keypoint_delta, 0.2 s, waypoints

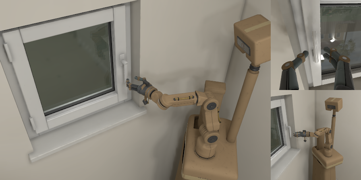R -15 811 1082, -64 3 77, -77 -1 -64, 36, tips 0 -25 122, 10 25 123, -10 25 123. Camera 2285, 0 63 78, 100 0 0

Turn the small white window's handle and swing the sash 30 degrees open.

R467505542496499498503500503t500500501i500500501m500500501
